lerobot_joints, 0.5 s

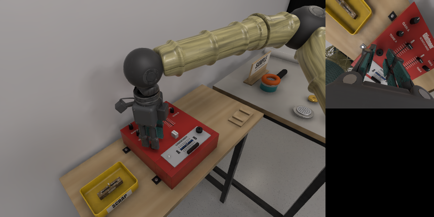R joints 114 33 86 119 -68 -89 -135, 565 0 117, 0 0 -100, 64 -76 0, 30. Torso joints 411. Camera 208 162 564, 66 -37 -65, -54 -84 -6
{"j1.pos": 114.2, "j2.pos": 33.1, "j3.pos": 86.4, "j4.pos": 118.7, "j5.pos": -67.9, "j6.pos": -89.0, "j7.pos": -135.3, "grip.pos": 27, "t1.pos": 410.6}

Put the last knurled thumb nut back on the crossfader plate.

{"j1.pos": 113.3, "j2.pos": 33.5, "j3.pos": 84.9, "j4.pos": 120.0, "j5.pos": -69.5, "j6.pos": -87.3, "j7.pos": -134.9, "grip.pos": 27, "t1.pos": 410.7}
